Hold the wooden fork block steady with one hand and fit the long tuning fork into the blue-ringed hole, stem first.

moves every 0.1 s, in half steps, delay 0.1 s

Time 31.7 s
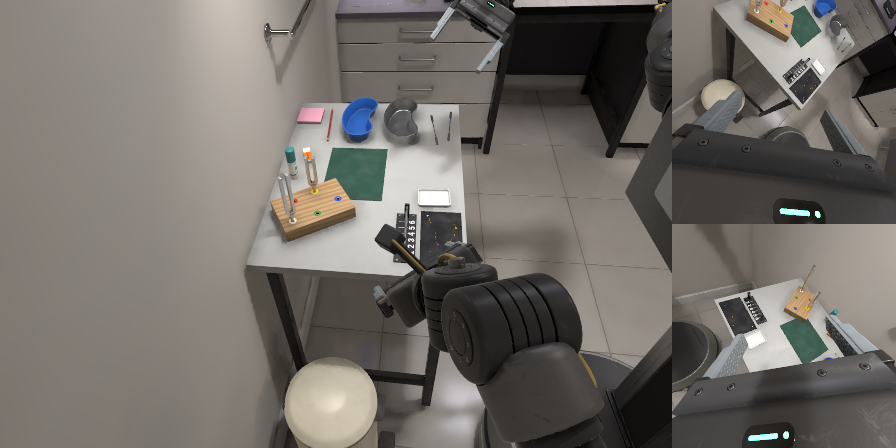C546 R555620486437557448423457547110e664586513 L519634354491568573587470539110e547604249

hold
R500504500 L500504500
R500512500e500514500 L500514500e500514500
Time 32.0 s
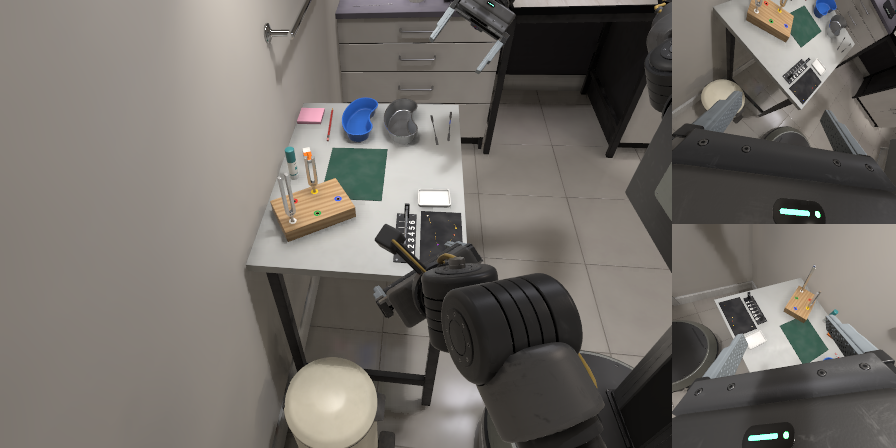C546 R555620486437557448423458547110e664586513 L519634354491568573587471539110e547605249

R500526500e500528500 L500526500e500528500
R500540500e500542500 L500540500e500540500
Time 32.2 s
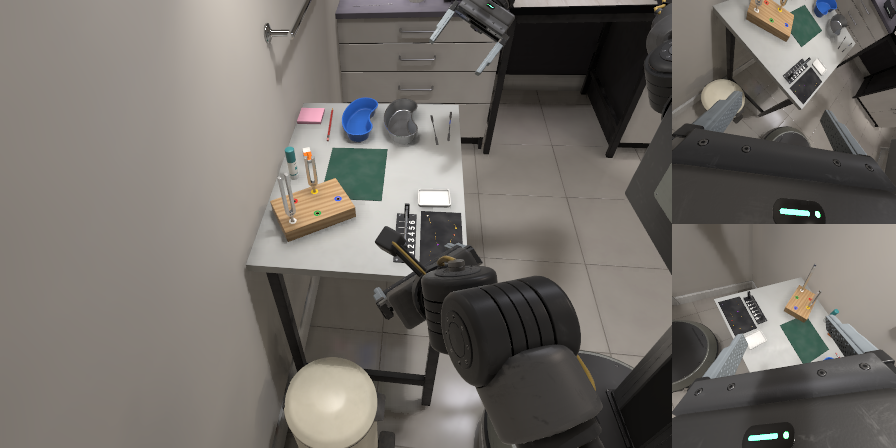C546 R555623486437557448423458547110e664588513 L519636354491568573587471539110e547607249

R500552500e500546500 L500550500e500548500
R500554500e500546500 L500556500e501552497
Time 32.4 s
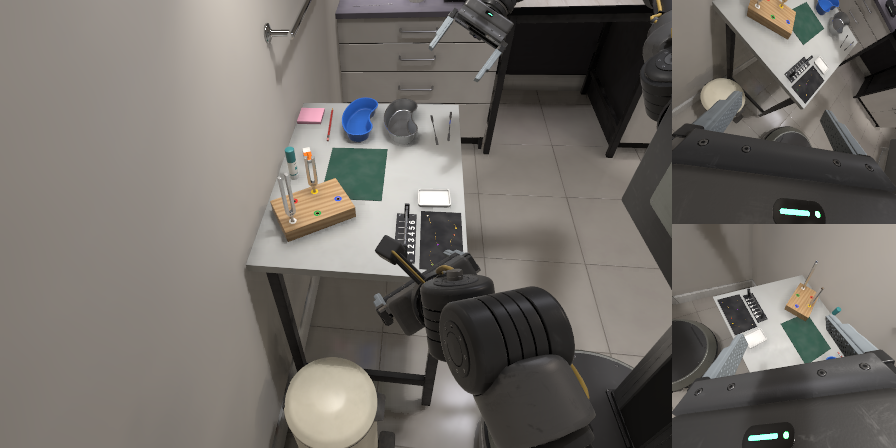C546 R555628486437557448423458547110e664593513 L519641354491568573587471539110e547612249

R500552500e500546500 L499554498e501552497
R500548500e500546500 L499548498e500548500
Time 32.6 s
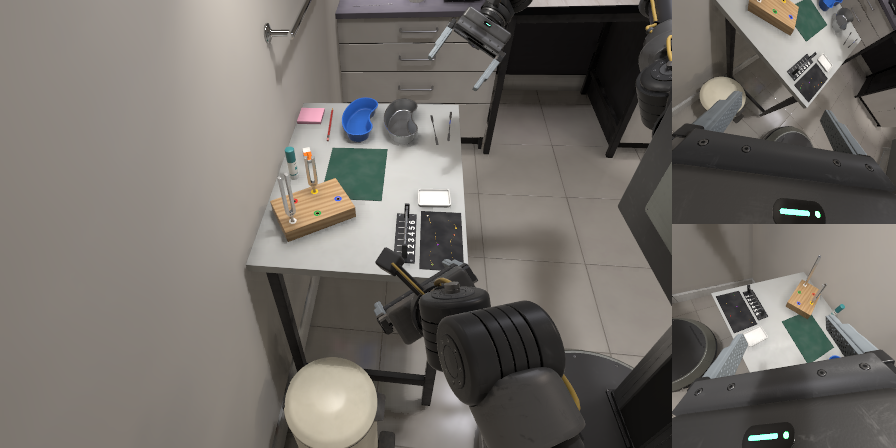C546 R555633486437557448423458547110e664597513 L519647354491568573587471539110e547617249

R502546499e500546500 L500546500e500548500
R500542500e500542500 L500542500e500542500
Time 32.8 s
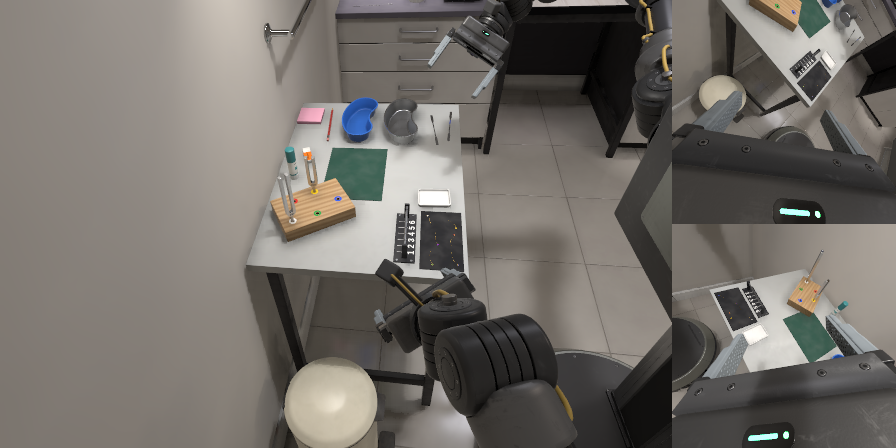C546 R555638486437557448423458547110e664602513 L519651354491568573587470539110e547621249

R500540500e500542500 L502540499e500542500
R500542500e500544500 L500540500e500542500
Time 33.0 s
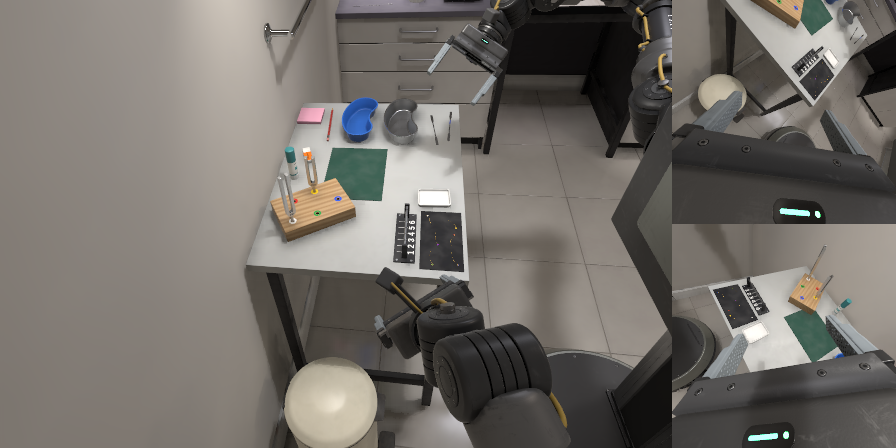C546 R555642486437557448423458547110e664606513 L519655354491568573587471539110e547625249

R502544499e500544500 L500542500e500544500
R500542500e500540500 L500542500e500540500
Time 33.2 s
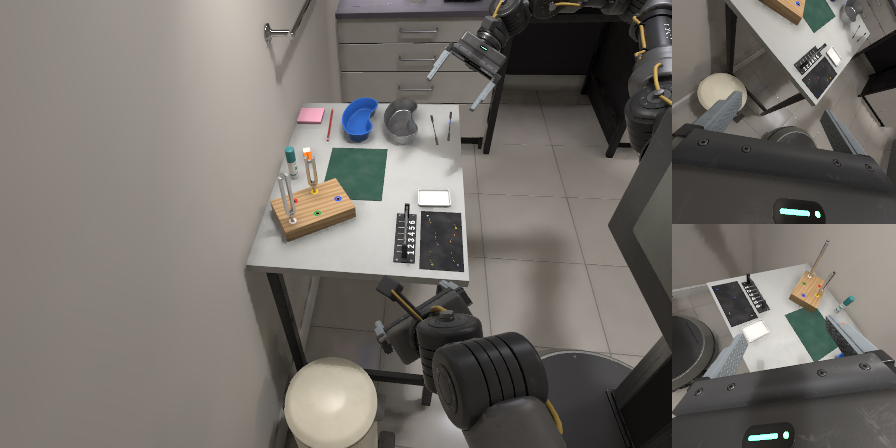C546 R555646486437557448423458547110e664610513 L519659354491568573587470539110e547630249

R500538500e500540500 L500540500e500540500
R500538500e500542500 L500540500e500540500
